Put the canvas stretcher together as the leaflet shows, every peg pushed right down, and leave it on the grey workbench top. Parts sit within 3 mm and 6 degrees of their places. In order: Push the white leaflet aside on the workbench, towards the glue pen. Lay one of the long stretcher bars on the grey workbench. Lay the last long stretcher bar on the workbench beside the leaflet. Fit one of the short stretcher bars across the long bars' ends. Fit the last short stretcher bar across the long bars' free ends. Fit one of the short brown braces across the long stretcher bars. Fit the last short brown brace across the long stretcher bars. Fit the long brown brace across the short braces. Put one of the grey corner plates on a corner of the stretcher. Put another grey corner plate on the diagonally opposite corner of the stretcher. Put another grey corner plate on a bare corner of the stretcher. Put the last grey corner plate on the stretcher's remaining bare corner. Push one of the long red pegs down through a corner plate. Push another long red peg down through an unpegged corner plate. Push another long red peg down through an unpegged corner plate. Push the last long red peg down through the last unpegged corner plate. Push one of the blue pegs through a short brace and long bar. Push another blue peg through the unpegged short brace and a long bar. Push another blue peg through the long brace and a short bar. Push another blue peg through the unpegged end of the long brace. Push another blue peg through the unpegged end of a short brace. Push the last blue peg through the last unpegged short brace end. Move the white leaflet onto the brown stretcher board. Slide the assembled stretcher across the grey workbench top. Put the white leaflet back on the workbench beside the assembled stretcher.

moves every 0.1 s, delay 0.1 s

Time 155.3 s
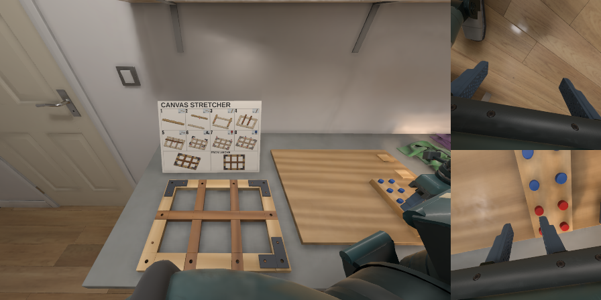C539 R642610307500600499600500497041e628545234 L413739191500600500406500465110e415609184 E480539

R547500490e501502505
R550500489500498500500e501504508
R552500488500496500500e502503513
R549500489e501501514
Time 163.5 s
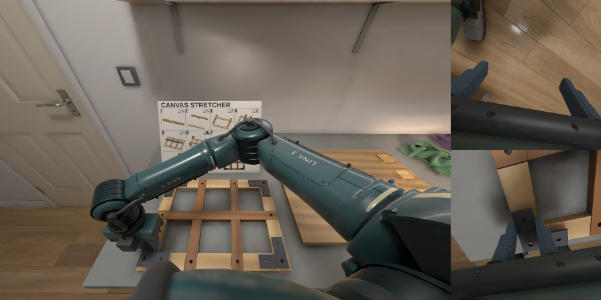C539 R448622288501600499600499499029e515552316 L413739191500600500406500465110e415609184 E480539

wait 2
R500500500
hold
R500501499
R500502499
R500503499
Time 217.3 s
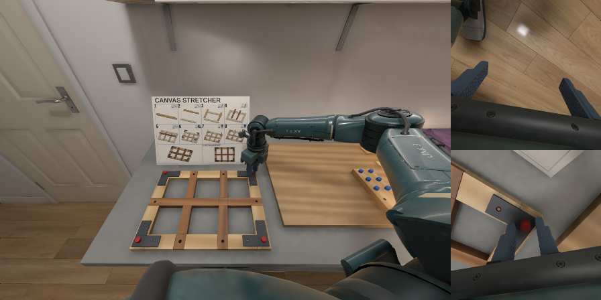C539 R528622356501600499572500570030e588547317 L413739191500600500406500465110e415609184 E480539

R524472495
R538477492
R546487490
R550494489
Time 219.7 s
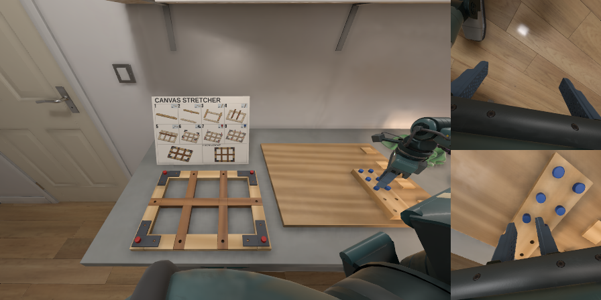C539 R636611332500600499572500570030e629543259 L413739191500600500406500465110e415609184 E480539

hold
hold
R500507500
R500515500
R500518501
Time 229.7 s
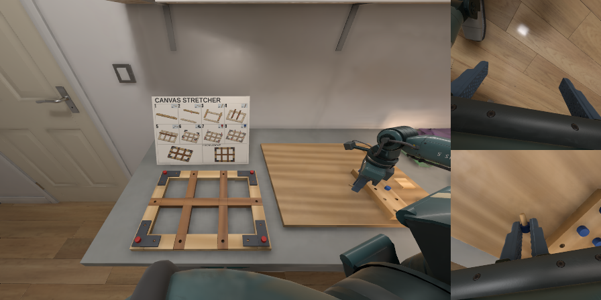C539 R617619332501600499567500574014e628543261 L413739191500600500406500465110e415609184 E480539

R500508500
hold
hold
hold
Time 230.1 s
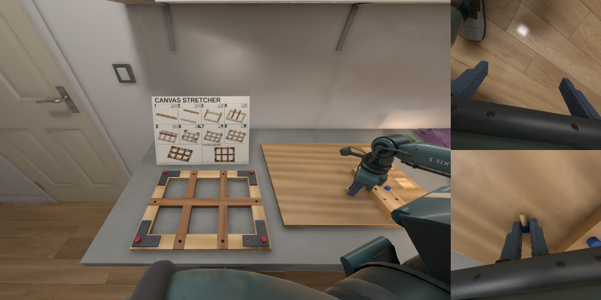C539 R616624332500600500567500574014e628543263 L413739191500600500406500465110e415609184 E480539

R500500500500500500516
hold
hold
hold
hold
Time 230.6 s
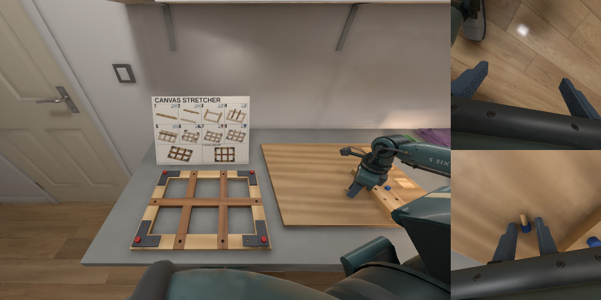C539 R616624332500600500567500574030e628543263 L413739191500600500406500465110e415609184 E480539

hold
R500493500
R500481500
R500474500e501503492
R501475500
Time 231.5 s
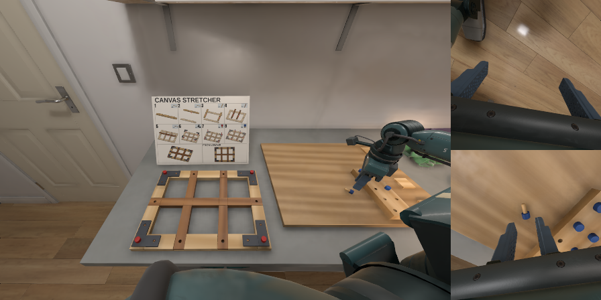C539 R616613332500600500567500575030e629543260 L413739191500600500406500465110e415609184 E480539

R500500499
R501496498
R504490497
R505489497502500503500
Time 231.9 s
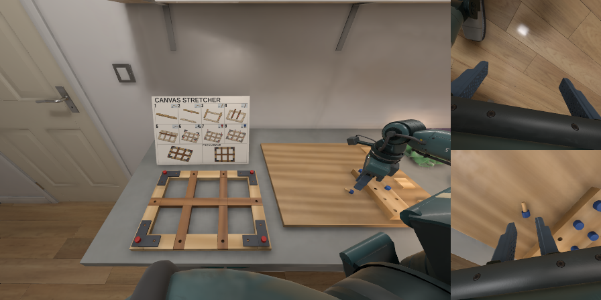C539 R617612332500600499567500574030e629543259 L413739191500600500406500465110e415609184 E480539

R503494498507500508500
R501500499511500512500
R499502500512500513500e501508476
R499503501511500513500
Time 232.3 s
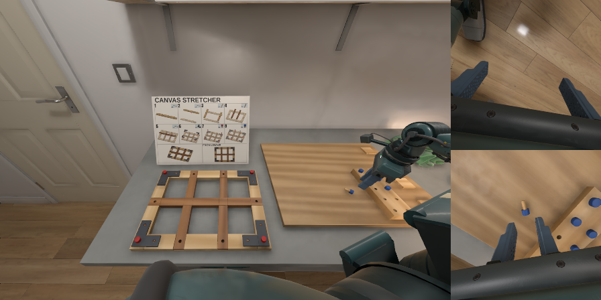C539 R618610331487599511567500575030e629544252 L413739191500600500406500465110e415609184 E480539

R499504501511500513500
R498504502512500513500
R498504502512500513500e497516481
R497503502512500513500e497517485
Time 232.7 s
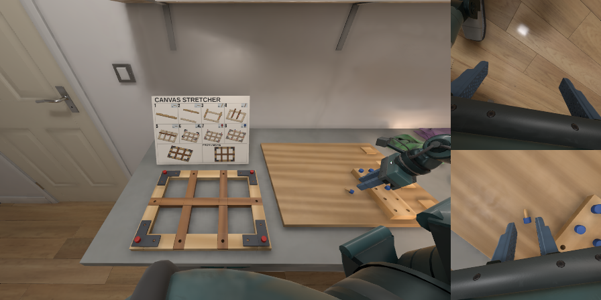C539 R617611332469591527567500574030e629548244 L413738191500600500406500465110e415609183 E480539

R497503503512500514500
R497506502511500514500
R498509502511500513500
R498509502509500510500
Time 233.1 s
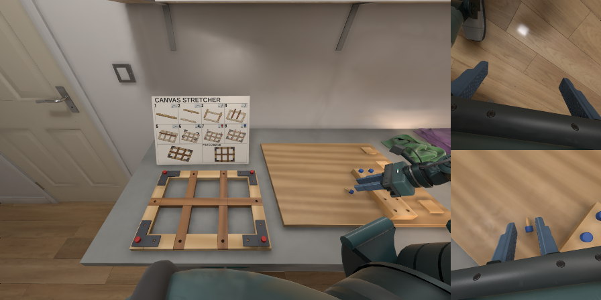C539 R616613333452577542567501574030e627555238 L413739191500600500406500465110e415609183 E480539

hold
R500501500
hold
hold
R500508500
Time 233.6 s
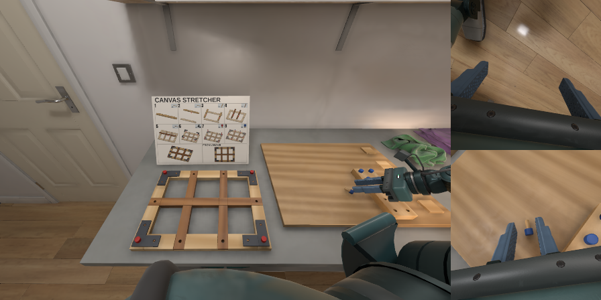C539 R616615333447571547567501575030e626560237 L413739191500600500406500465110e415609183 E480539

R500515500e498508502
R500517500
R500516500
R500510500
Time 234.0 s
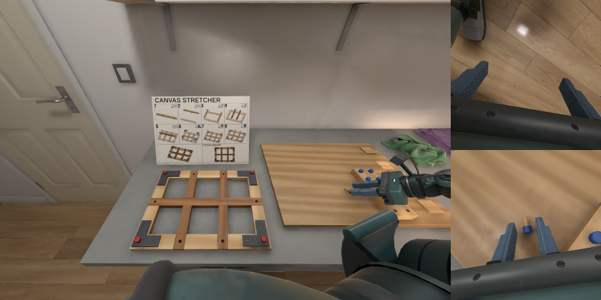C539 R616620333447571546567501575030e626562237 L413739191500600500406500465110e415609184 E480539

hold
hold
R500500500500501500470
hold
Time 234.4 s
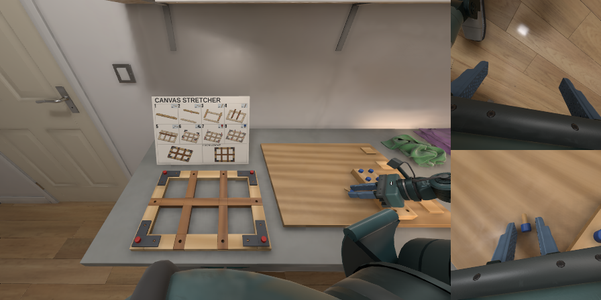C539 R616623333447571547567501574030e626563238 L413739191500600500406500465110e415609184 E480539

hold
hold
hold
hold
R500498500
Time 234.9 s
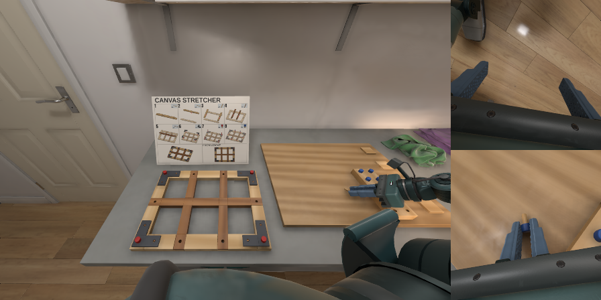C539 R616623333448571547567501574014e626563238 L413739191500600500406500465110e415609184 E480539

R499487500
R497474499
R490467498496503495500
R480466497491507491500e505470492
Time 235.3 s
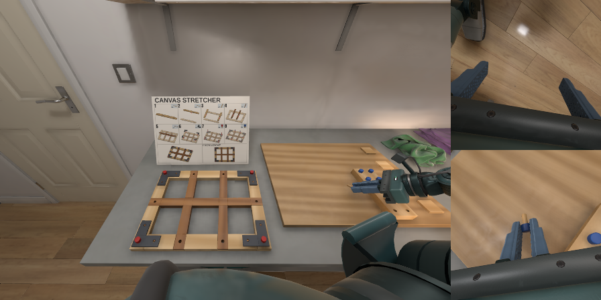C539 R615615333449572547568501573014e626561236 L413739191500600500406500465110e415609184 E480539

R468473496488510489500e504471496
R461483494488510489500e504473504
R457491494488510490500e504476515
R454498493487510491500e504483526
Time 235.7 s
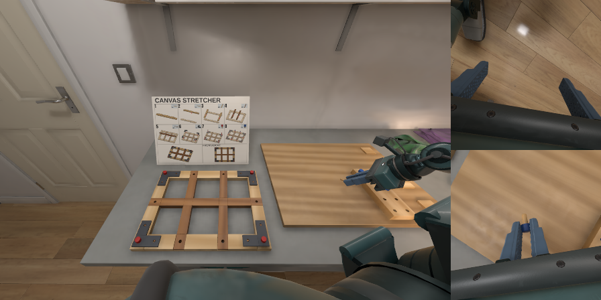C539 R601605331468586539577500563014e628548235 L413739191500600500406500465110e415609184 E480539

R453500493486510491500e504489537
R454502493486510491500e501493546
R454502493486510492500e498497553
R454501492486510492500
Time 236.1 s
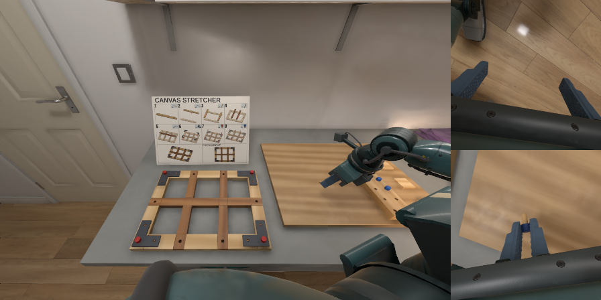C539 R581606328485596523586500552014e629543250 L413739191500600500406500465110e415609184 E480539

R453500492485510492500
R452500491485510493500
R452501491485510494500
R452501490484510494500
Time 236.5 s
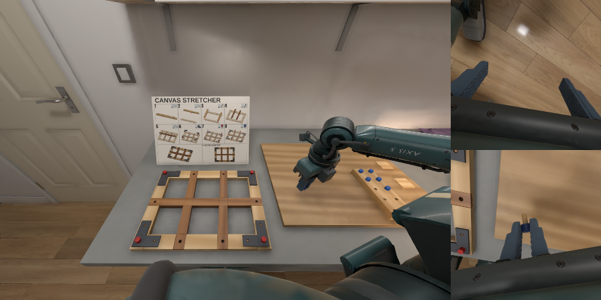C539 R560606324498600503592500539014e624542277 L413739191500600500406500465110e415609184 E480539

R452500489484510495500
R452499487485510496500e461500549
R453499483484510496500
R454498480484510496500
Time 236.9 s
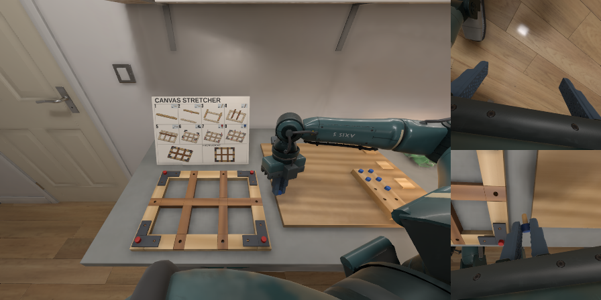C539 R540606319505598479597500525014e609543301 L413739191500600500406500465110e415609184 E480539

R455499477484510497500
R455499474484510498500
R457499471484510499500
R458500469484510500500e470509515
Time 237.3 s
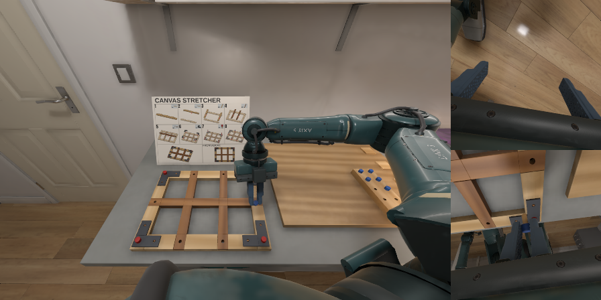C539 R520605309505590456599499510014e592546315 L413739191500600500406500465110e415609184 E480539

R459504468483510500500e470510513
R461510470483510500500e474518509
R468520475484510501500e480525504
R477527482485509502500
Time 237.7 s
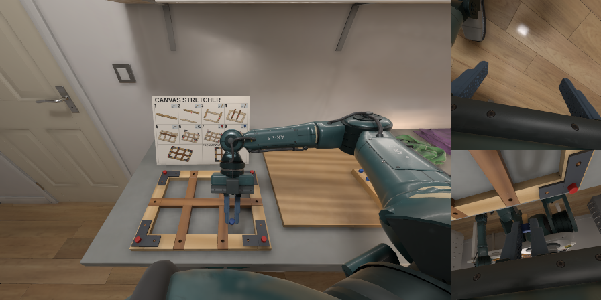C539 R503608296498576435600499496014e579551321 L413739191500600500406500465110e415609184 E480539

R488528490490506502500
R496523497
R500514500
hold
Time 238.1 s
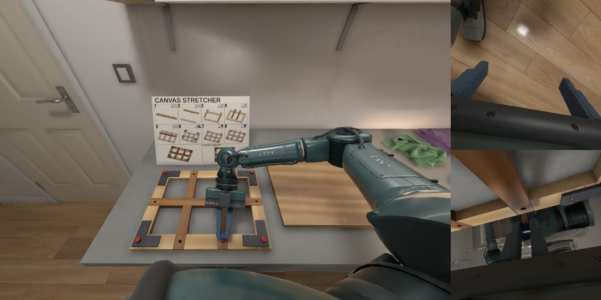C539 R498618292491567427599500488014e574561320 L413739191500600500406500465110e415609184 E480539

hold
R500500500
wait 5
R499501500501500499500
R499502499503500499500
R499502499
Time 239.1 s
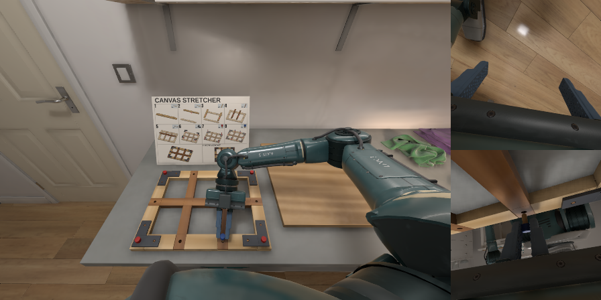C539 R498619292492568427599500489014e574561320 L413739191500600500406500465110e415609184 E480539

R500502500
R500503500
R500504500
R500505500
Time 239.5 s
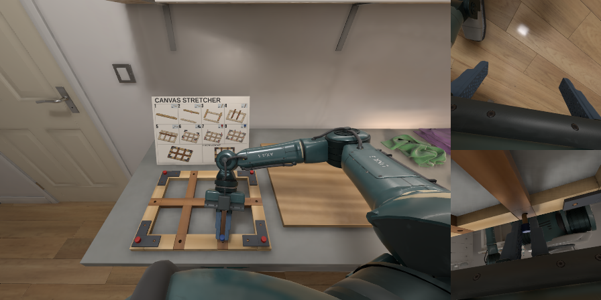C539 R498620292492570429599500489014e574561320 L413739191500600500406500465110e415609184 E480539

R500506500
R500504500
hold
hold
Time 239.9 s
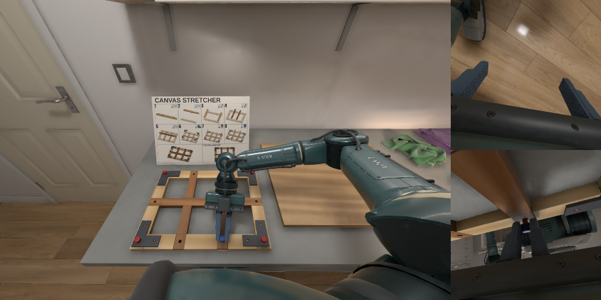C539 R498622292492570429599500489014e573562320 L413739191500600500406500465110e415609184 E480539

R500500500500500500514
hold
hold
hold
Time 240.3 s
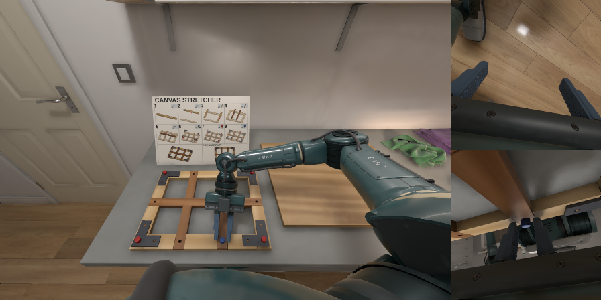C539 R498622292492570429599500489028e573562320 L413739191500600500406500465110e415609184 E480539

R500498500
R501488502
R501476504
R501467508
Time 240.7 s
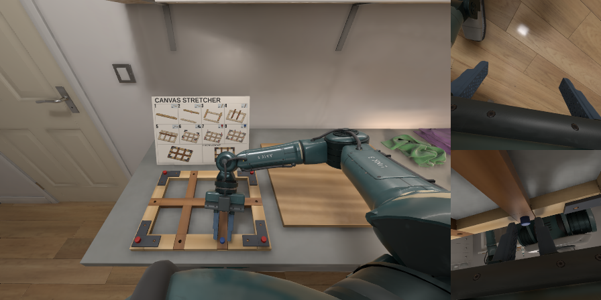C539 R498620292492570429599500489028e574561320 L413739191500600500406500465110e415609184 E480539

R501464511
R501470510
R501478508
R501489504
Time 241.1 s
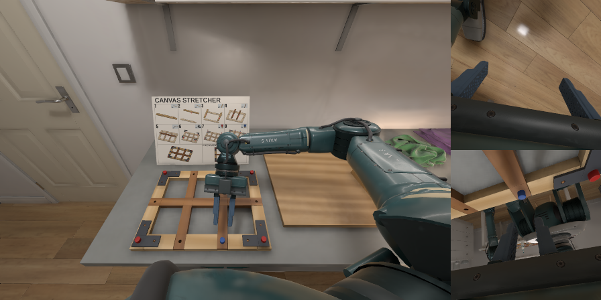C539 R499607296492570429599500488028e576555321 L413739191500600500406500465110e415609184 E480539

R500496502
hold
hold
R500503497507500500472
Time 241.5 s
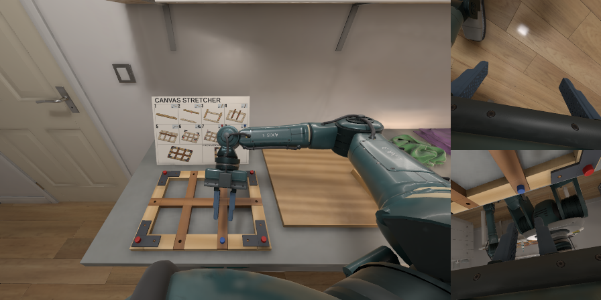C539 R499603297492570429599500489028e576553321 L413739191500600500406500465110e415609184 E480539

R499507495514500499500
R499507494517500498500
R499507495518500498500
R500507495518500498500
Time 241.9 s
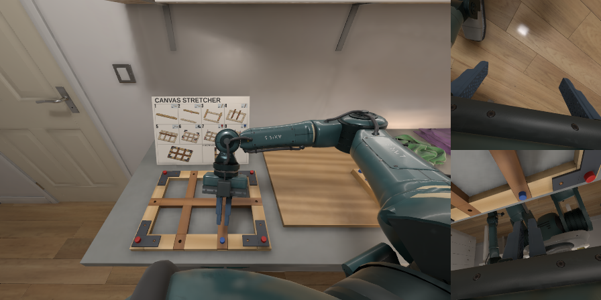C539 R498606295494583444599500489005e576551322 L413739191500600500406500465110e415609184 E480539

R500507495517500498500
R500507496517500498500e492488503
R499507496517500498500e489488504
R500507496518500498500e486490504
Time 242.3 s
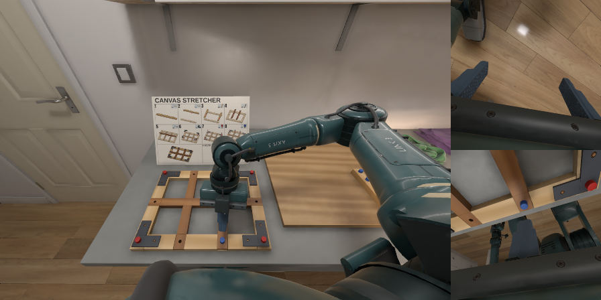C539 R498609293497595468599500489000e574546323 L413739191500600500406500465110e415609184 E480539

R500507497518500498500e484491505
R500508498517500498500
R499508498516500498500
R500511499510500499500
